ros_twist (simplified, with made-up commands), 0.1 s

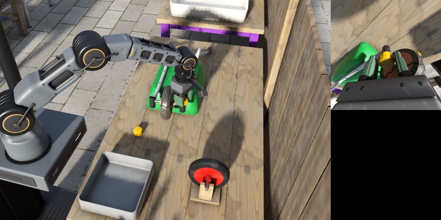R 529 356 159, 1 0 -100, -41 -91 -1, 43. Camera 722 -634 1026, -19 71 -68, 96 27 1

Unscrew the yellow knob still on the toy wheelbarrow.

twist: {linear: {x: 0.003, y: -0.001, z: 0.001}, angular: {x: -0.01, y: -0.01, z: -2.11}}
gripper: {position: 0.043}
